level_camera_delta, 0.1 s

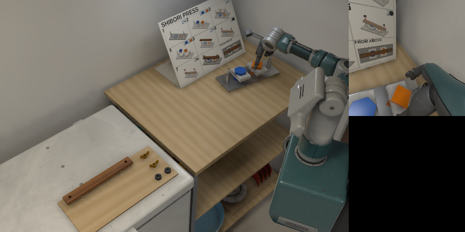R 371 1092 1462, -19 98 6, 28 -1 96, 94, tips 15 -9 124, 23 99 126, 6 101 125, -10 41 66, -21 39 59. Base. Camera 1179, 0 70 71, 100 0 0

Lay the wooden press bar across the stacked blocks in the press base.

R470491471505494501480t500514501i501494499m500489500r500500500l500500500 B500500500
